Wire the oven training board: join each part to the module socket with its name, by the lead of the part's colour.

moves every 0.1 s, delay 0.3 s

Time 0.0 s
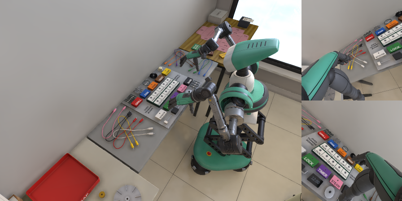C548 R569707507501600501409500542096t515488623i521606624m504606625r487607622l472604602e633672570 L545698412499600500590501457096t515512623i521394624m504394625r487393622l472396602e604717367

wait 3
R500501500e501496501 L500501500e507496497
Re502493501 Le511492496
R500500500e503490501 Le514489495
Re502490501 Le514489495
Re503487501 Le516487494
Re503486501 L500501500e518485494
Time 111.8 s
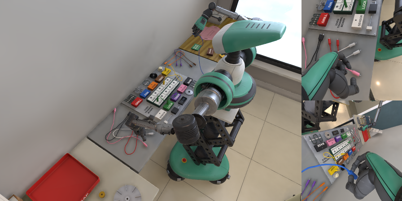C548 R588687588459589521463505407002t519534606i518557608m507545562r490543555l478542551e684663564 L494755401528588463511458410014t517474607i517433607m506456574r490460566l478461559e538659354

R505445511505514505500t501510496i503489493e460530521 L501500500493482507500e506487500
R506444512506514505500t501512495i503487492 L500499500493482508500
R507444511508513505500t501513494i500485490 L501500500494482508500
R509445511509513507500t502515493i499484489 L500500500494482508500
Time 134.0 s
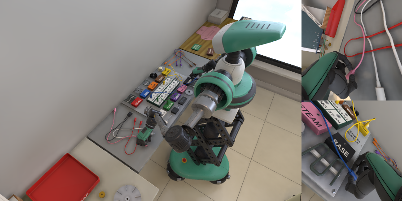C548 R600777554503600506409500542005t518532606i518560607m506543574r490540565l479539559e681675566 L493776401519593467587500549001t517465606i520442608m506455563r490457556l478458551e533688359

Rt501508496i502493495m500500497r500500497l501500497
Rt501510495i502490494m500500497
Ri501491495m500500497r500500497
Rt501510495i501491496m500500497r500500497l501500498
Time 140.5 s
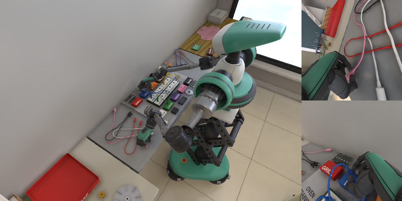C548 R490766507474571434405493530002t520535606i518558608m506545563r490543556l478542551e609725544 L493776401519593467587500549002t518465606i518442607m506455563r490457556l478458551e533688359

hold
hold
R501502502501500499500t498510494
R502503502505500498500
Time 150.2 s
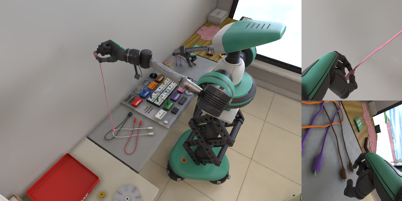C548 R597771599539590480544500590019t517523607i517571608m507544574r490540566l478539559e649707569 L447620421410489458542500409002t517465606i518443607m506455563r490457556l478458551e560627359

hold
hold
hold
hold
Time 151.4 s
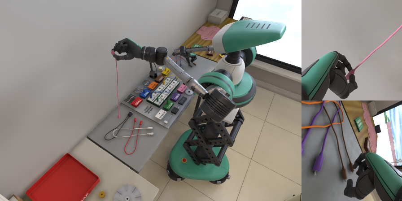C548 R597771599539590480544500590019t517523607i517571608m507544574r490540566l478539559e649707569 L459625428409495459541503409002t517465606i518443607m506455563r490457556l478458551e561630357

L502543505516506488500
L503541508516506487500
L504536510515507487500
L506531512514507487500
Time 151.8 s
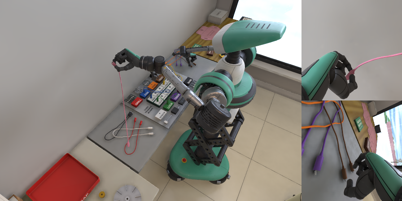C548 R597771598539590480544500590019t517523607i517571608m507544574r490540566l478539559e649707569 L459644429407520469534518408002t517465606i518443607m506455563r490457556l478458551e558642351

L508525515514507487500
L509523518514507486500
L510523521514508486500
L512525524514508486500
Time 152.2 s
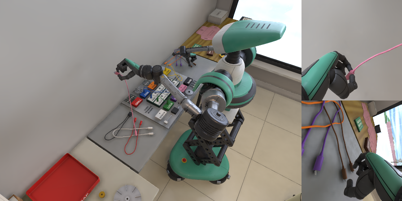C548 R597771598539590480544500590019t517523607i517571608m507544574r490540566l478539559e649707569 L461659434410541484530531410002t517465606i518443607m506455563r490457556l478458551e557647349

L515529527513508486500
L518531531513508485500
L521533534512508485500
L523534536511508486500
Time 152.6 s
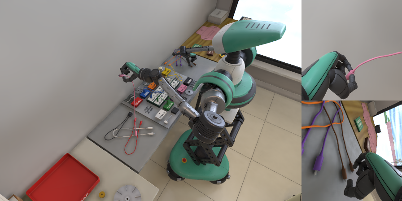C548 R597771599539590480544500590019t517523607i517571608m507544574r490540566l478539559e649707569 L466669444420559504527542413002t517465606i518443607m506455563r490457556l478458551e554651348

L524535537510508486500t502490496
L524534538510508485500
L525533537509507485500
L526533537509507486500
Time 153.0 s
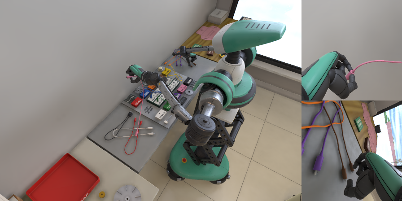C548 R597771598539590480544500590019t517523607i517571608m507544574r490540566l478539559e649707569 L475683458434572522527550418002t517465606i518443607m506455563r490457556l478458551e546659350

L527532538508506486500
L528531539507506485500
L528529539506506485500
L529528539506506486500
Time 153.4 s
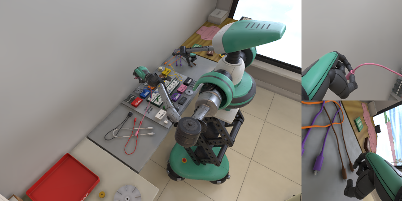C548 R597771598539590480544500590019t517523607i517571608m507544574r490540566l478539559e649707569 L484696472451579536529554421002t517466606i518443607m506455563r490457556l478458551e538666353

L530528539505505486500
L532527539504504486500
L533525539504503486500
L533524539504503486500
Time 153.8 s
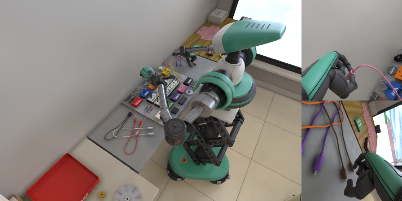C548 R597771599539590480544500590019t517523607i517571608m507544574r490540566l478539559e649707569 L499710490474584547534554423002t518466606i518443607m506455563r490457556l478458551e526683365

L534523539503502486500
L535522539502502486500e493536539
L536522539502501486500e497534540
L536521539501501486500
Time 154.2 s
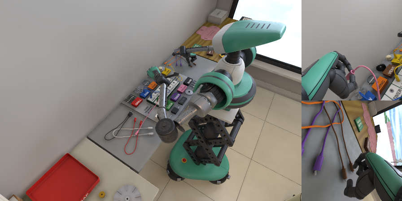C548 R597771598539590480544500590019t517523607i517571608m507544574r490540566l478539559e649707569 L513720506493585552541550423002t518466606i518443607m506455563r490457556l478458551e521700379

L537520539501500485500
L537519538501498484500
L536517536501497483500
L534515533501496483500
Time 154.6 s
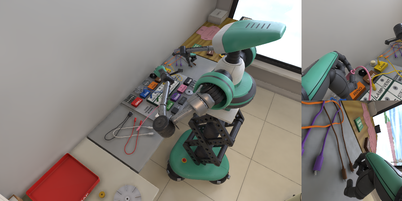C548 R597771599539590480544500590019t517523607i517571608m507544574r490540566l478539559e649707569 L526728520509584553548543423002t518466606i518443607m506455563r490457556l478458551e520710391

L529517528500496483500e516522530
L525521523500495483500e518520524
L520528517500493483500e522520515
L516534512500492483500
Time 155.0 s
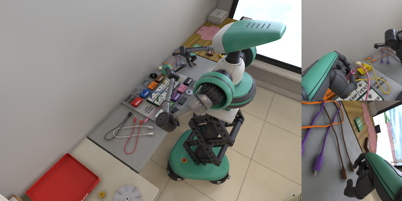C548 R597771599539590480544500590019t517523607i517571608m507544574r490540566l478539559e649707569 L542735534527580554559531425002t518466606i518443607m506455563r490457556l478458551e526723407

L510537507501492485500
L506536503501493488500
L503530500501495492500t501489495i502510495
L501520500
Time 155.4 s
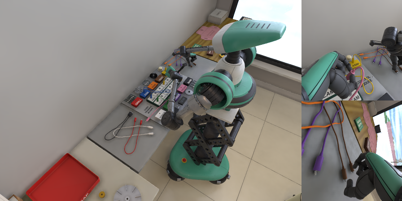C548 R597771599539590480544500590019t517523607i517571608m507544574r490540566l478539559e649707569 L551746542541572556570515430002t518466606i518443607m506455563r490457556l478458551e535731414

L500510500500499499500
hold
L500500499
hold
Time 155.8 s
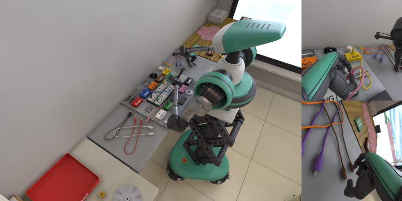C548 R597771598539590480544500590019t517523607i517571608m507544574r490540566l478539559e649707569 L553758543545566560576506436002t517466606i519443608m506455563r490457556l478458551e542736413

hold
hold
R500504501500499500500 L500504498
R499510503500498500500 L501509496
R499515502 L501510496
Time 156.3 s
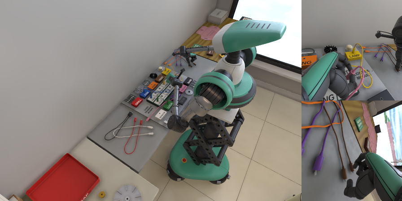C548 R597771599539590480544500590019t517523607i517571608m507544574r490540566l478539559e649707569 L553759543545566560577506436002t517466606i519443608m506455563r490457556l478458551e542736413

R500516501 L500508498
R500514501 L499507501
R500510500 L499506502
L499505503
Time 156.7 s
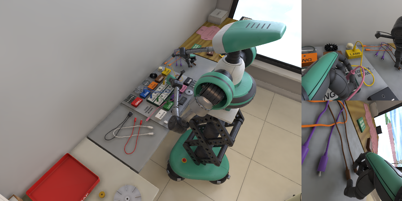C548 R597775599540590481543500590019t517523607i517571608m507544574r490540566l478539559e648708569 L553762542545566560577506436002t517466606i519443608m506455563r490457556l478458551e543737411

R501501500 L500504502
L499504500
L499503498
Ri500500501 L497503496499500501500
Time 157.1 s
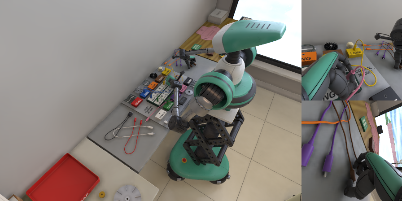C548 R597778599540590481543500590019t517523607i517571607m507544574r490540566l478539559e647710568 L553764543545566560577506436002t517466606i519443608m506455563r490457556l478458551e544737412

L496502494
Ri500500501 L495503493e494497495
L495503494499500500500
L497503495
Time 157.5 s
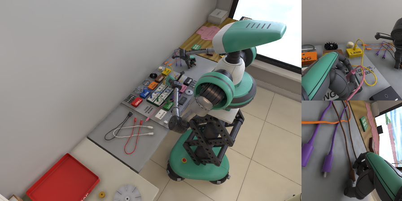C548 R597778599540590481543500590019t517523606i517571607m507544574r490540566l478539559e647710568 L552764542545566560576506436002t518466606i519443608m506455563r490457556l478458551e544737412

hold
L499502498
hold
hold
